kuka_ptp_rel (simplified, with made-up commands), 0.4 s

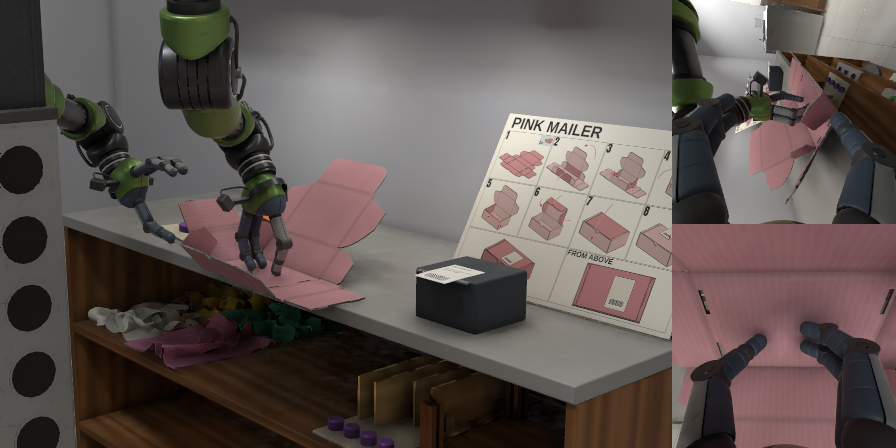R joints -45 5 71 -29 -106 -44, 357 -20 18, 0 -3 -100, 3 100 -3, 36, tips 0 -28 145, 12 25 145, -12 25 145. L joints 34 -22 94 33 -92 -122, 276 136 111, 11 -97 -21, -3 21 -98, 105, tips 0 62 146, 12 -61 147, -12 -61 146. Torso joints 827. Base. Camera -735 -1424 476, 65 73 -21, 75 -67 0

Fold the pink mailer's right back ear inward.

R: PTP_REL {A1 3.95, A2 -9.46, A3 20.27, A4 1.75, A5 -1.06, A6 -5.37}
R: GRIP(49.7)
R: SET_thumb({thumb_x 0.0, thumb_y -6.9, thumb_z -0.2})
R: SET_index({index_x 0.0, index_y 6.8, index_z 0.4})
R: SET_middle({middle_x 0.0, middle_y 6.7, middle_z 0.4})
L: PTP_REL {A1 -15.29, A2 -3.34, A3 11.15, A4 -10.94, A5 5.23, A6 11.15}
L: GRIP(80.2)
L: SET_thumb({thumb_x 0.0, thumb_y -13.8, thumb_z -0.1})
L: SET_index({index_x 0.0, index_y 12.4, index_z 0.1})
L: SET_middle({middle_x 0.0, middle_y 14.1, middle_z 0.2})
